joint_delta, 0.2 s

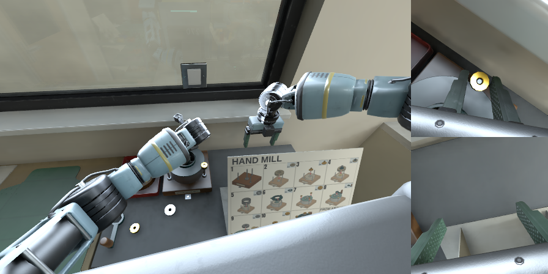R joints 110 48 -119 91 -84 70 -133, 490 -319 963, -1 -1 -100, -11 -99 1, 98. L joints 68 -7 -68 60 14 -84 76, 595 -33 920, 58 16 -80, 28 -96 1, 31. Torso joints 508. Base. Head -12 45. Camera 105 -18 1436, 69 -15 -71, -21 -98 0

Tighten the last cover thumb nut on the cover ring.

L502484502479490487522485 B500500500 E501500
